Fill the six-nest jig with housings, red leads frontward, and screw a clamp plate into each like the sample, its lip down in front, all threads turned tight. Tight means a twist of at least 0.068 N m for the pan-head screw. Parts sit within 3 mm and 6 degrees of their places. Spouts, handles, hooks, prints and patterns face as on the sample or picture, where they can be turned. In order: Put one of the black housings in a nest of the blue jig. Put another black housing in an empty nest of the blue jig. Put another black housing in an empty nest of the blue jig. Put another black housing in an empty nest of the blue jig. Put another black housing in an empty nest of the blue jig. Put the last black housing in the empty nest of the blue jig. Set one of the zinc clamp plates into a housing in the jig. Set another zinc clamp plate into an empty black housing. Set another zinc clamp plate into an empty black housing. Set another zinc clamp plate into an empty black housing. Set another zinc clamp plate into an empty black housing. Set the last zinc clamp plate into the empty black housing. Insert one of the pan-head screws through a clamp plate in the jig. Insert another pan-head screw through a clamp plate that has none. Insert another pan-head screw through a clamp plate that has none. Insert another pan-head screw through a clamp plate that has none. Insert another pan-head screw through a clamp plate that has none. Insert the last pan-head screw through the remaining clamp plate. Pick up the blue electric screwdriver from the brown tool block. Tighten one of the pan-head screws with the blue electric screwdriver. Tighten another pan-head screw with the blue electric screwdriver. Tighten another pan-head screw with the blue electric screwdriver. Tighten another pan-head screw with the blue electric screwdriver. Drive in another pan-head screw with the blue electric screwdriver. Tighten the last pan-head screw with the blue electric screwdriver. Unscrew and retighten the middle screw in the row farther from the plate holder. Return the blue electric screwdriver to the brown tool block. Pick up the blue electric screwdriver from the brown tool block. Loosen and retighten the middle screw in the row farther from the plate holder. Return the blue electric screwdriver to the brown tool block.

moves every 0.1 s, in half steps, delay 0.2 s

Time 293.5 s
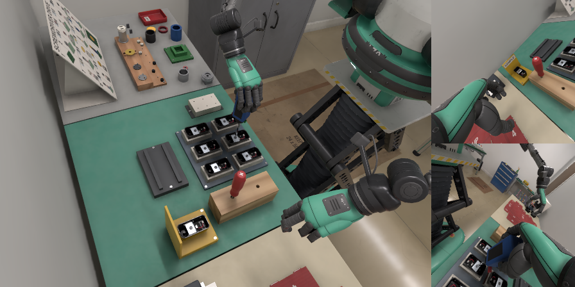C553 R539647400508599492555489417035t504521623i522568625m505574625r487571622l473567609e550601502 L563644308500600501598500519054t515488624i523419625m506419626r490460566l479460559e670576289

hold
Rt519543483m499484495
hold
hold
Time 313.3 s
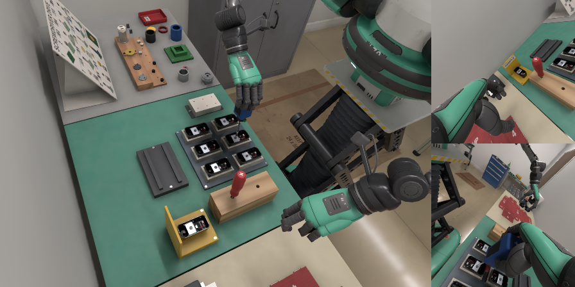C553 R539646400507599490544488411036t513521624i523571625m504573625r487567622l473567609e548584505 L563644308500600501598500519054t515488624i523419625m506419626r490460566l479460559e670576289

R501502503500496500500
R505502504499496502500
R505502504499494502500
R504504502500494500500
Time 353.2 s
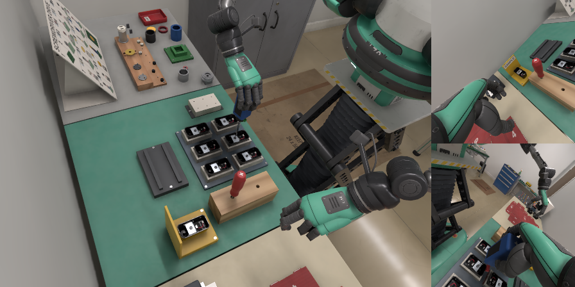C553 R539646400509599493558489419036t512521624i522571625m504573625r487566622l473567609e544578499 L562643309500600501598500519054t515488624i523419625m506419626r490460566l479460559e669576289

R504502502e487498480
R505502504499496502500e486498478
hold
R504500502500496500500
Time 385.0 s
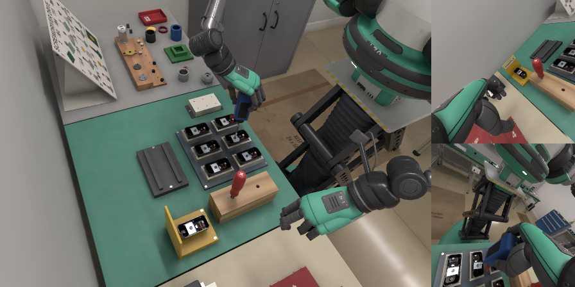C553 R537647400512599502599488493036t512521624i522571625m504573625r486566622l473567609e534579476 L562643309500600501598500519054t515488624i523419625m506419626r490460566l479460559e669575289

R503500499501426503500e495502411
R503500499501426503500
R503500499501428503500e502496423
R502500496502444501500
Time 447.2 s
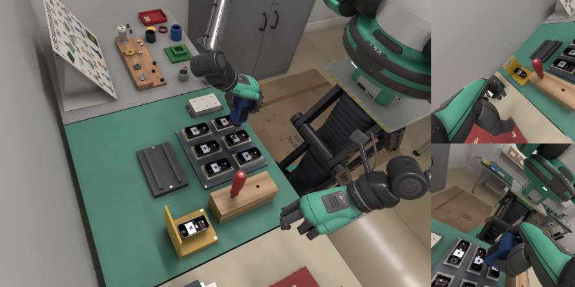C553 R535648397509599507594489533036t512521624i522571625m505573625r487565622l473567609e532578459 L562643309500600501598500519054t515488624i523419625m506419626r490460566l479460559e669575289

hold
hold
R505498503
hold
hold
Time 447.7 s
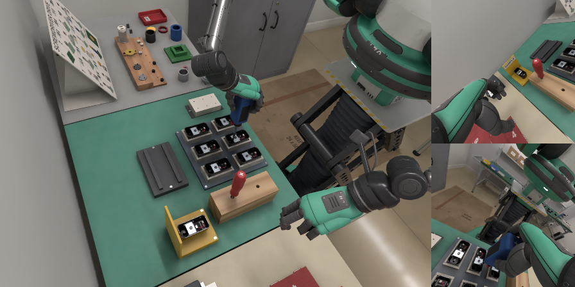C553 R535648397509599507594489533036t512521624i522571625m505573625r487565622l473567609e532578459 L562643309500600501598500519054t515488624i523419625m506419626r490460566l479460559e669575289

R502500501501500498500
hold
hold
R499498502
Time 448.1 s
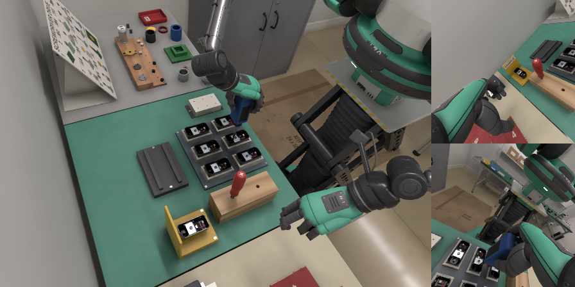C553 R535648397509599507594489533036t512521624i522571625m505573625r487565622l473567609e532578459 L562643309500600501598500519054t515488624i523419625m506419626r490460566l479460559e669575289

R494494499
R496484498
R502476501
R504474502
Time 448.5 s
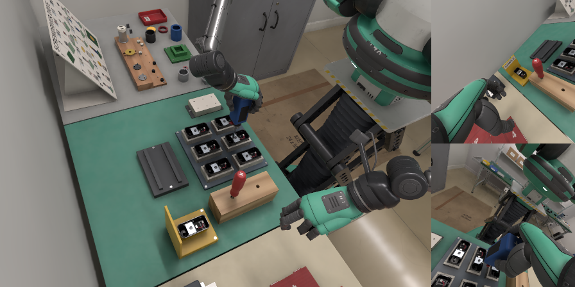C553 R534648397510599507594488533036t512521624i522571625m505573625r487565622l473567609e532578459 L562643309500600501598500519054t515488624i523419625m506419626r490460566l479460559e669575289

R503478504
Re501496480
hold
R504498502
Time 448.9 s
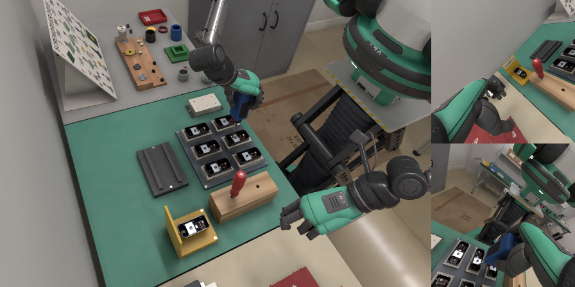C553 R534643397510599507594488533036t512521624i522571625m505573625r487565622l473567609e532576459 L562643309500600501598500519054t515488624i523419625m506419626r490460566l479460559e669575289

hold
hold
R504500502
R504494502
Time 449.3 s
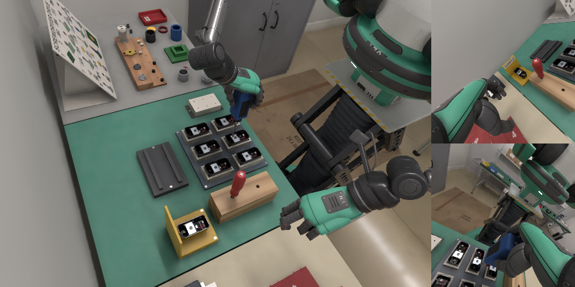C553 R534643397510599507594488533036t512521624i522571625m505573625r487565622l473567609e532575459 L562643309500600501598500519054t515488624i523419625m506419626r490460566l479460559e669575289

R504482502
R503472499499506502500
R498470490499518502500
R489476477500534500500
R484488463500550500500e500506478
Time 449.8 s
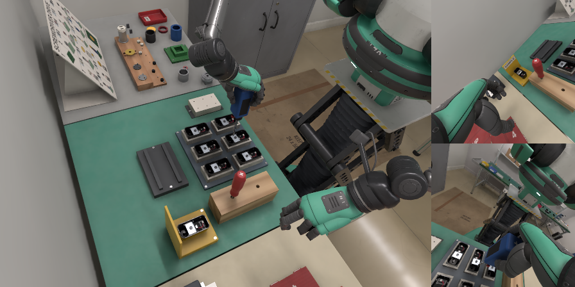C553 R534640396510599507594489531036t512521624i522571625m505573625r487565622l473567609e532574460 L562643309500600501598500519054t515488624i523419625m506419626r490460566l479460559e669575289

R478498454500564500500e500510482
R475498450497572501500e497514488
R474498447497578501500e498514495
R474498445499580502500e500506496
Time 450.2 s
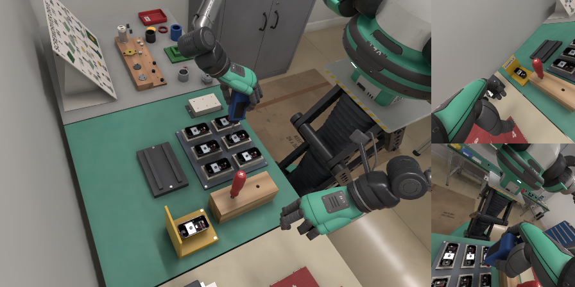C553 R530637389511599504599489497036t512521624i522571625m505573625r487565622l473567609e532574460 L562643309500600501598500519054t515488624i523419625m506419626r490460566l479460559e669576289

R474498443499580502500e501502498
R476498444498578504500e499502497
R474498445496580503500e499494497
R472496444497580501500
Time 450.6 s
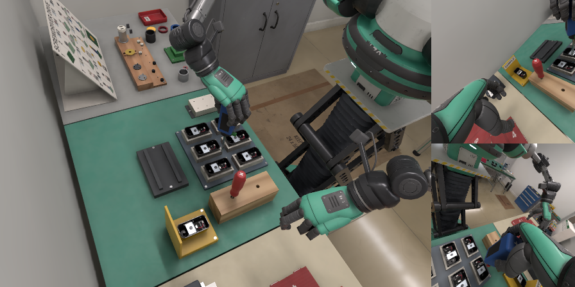C553 R524636376511599498582489443036t512521624i522571625m505573625r487565622l473567609e532574464 L562643309500600501598500519054t515488624i523419625m506419626r490460566l479460559e669575289

R473496442499580502500
R474496443499580502500e500468469
R476496444498580504500e505448449
R479496438500578504500e516424421
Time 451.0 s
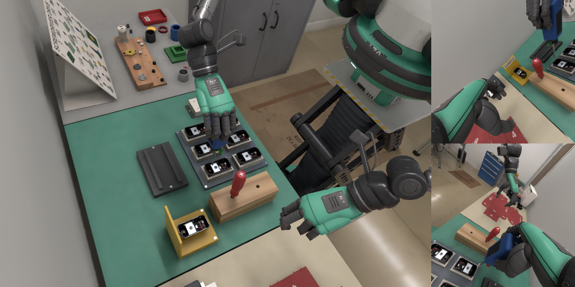C553 R517636363508599492537490408036t512521624i522571625m505573625r487565622l473567609e533570466 L562643309500600501598500519054t515488624i523419625m506419626r490460566l479460559e669576289

R483496449498568504500t506542483m500485495e529414400
R489496463498548504500
R495494473500534504500
R495496478501530503500
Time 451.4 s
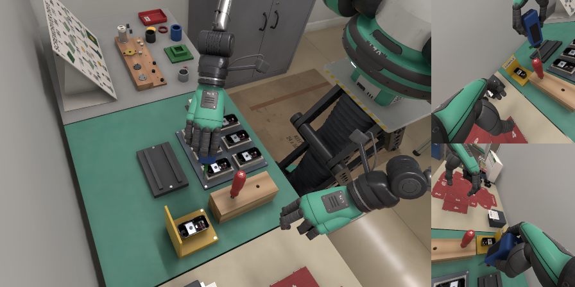C553 R511637351502599490483491402036t512521624i522571625m505573625r487565622l473567609e537551453 L562643309500600501598500519054t515488624i523419625m506419626r490460566l479460559e669575289

R497496483499528502500e521494434
R499500479502528501500e505516458
R498500477502534501500e499526462
R494498475499540502500e495532464
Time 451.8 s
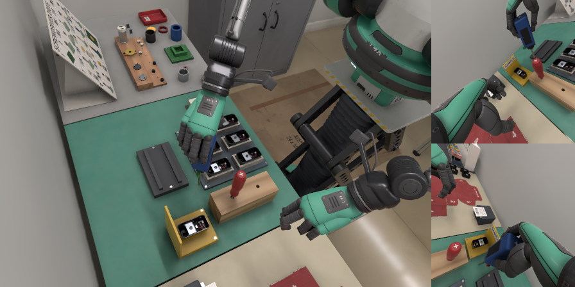C553 R509636346499599490460490409036t512521624i522571625m504573625r487565622l473567609e547539438 L562643309500600501598500519054t515488624i523419625m506419626r490460566l479460559e669575289

R492498471499540502500e492538465
R491500469499544502500e489548463
R486498460499556502500e490564453
R483500458497564501500e490580444
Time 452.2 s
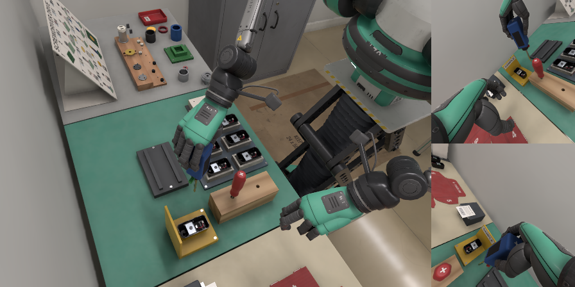C553 R506636340496600492438492422036t512521624i522571625m504573625r487565622l473567609e550540430 L562643309500600501598500519054t515488624i523419625m506419626r490460566l479460559e669575289

R485502462498556499500e491588446
R490506471500542500500e494586453
R496514489500524500500e494570466
R504516500499510502500e494552479
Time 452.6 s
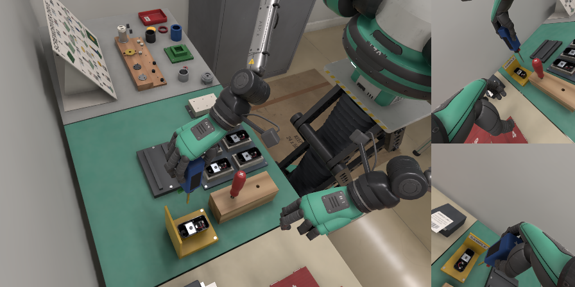C553 R501636330493600494412491454036t512521624i522571625m504573625r487565622l473567609e549551421 L562643309500600501598500519054t515488624i523419625m506419626r490460566l479460559e669575289

R505510504e492544489
R505504504e492540489
hold
hold
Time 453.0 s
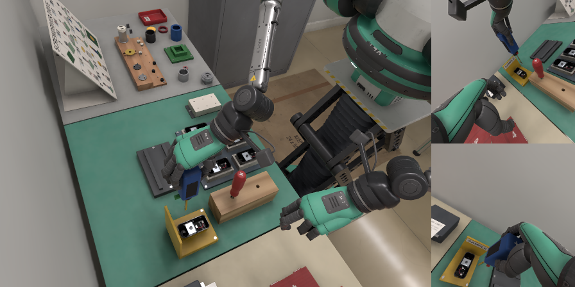C553 R500639328492600495407491465036t512521624i522571625m504573625r487565622l473567609e548558418 L562643309500600501598500519054t515488624i523419625m506419626r490460566l479460559e669575289

hold
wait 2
R505496504500500500500
R505496504
hold
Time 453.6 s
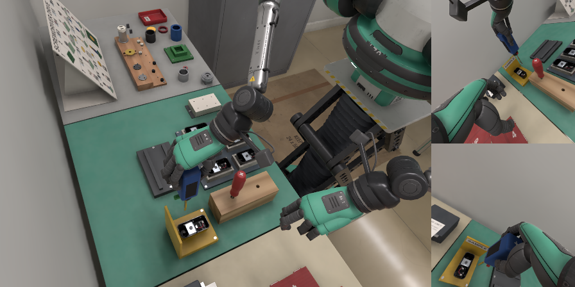C553 R500639328492600495407491465036t512521624i522571625m504573625r487565622l473567609e548559419 L562643309500600501598500519054t515488624i523419625m506419626r490460566l479460559e669575289

hold
R507508504
R505520503500498500500
R505538503e492562489 Le472494498
R503548504e488576492
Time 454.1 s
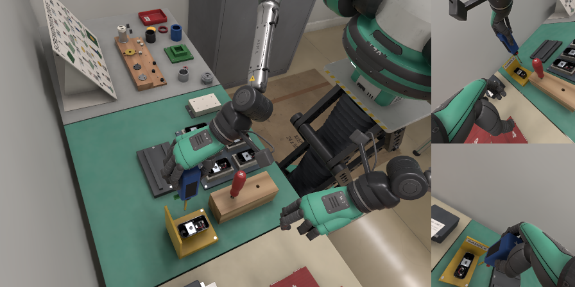C553 R500640328492600495407491465036t512521624i522571625m504573625r487565622l473567609e548559419 L562643309500600501598500519054t515488624i523419625m506419626r490460566l479460559e669575289

R501546503e494574490
R499532502e498566486
R496516500e503556486
R495504502e504544487
